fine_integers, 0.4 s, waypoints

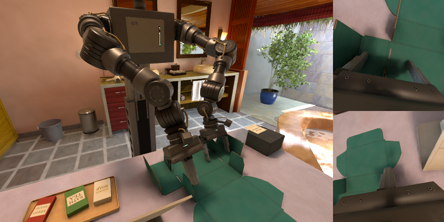R 728 -108 91, 55 8 -83, 5 -100 -7, 0. L 610 119 18, 44 0 -90, 0 -100 0, 110. Base. Camera 983 -332 455, -82 43 -39, 47 88 -1
72755,-10785,9090,-29318,-386,-8803,0,61011,11871,1797,30580,-50,7114,11000,0,0,0

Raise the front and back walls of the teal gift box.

74314,-11047,5090,-29061,-527,-8661,49,60843,12002,604,30508,-63,7385,11000,14,0,5
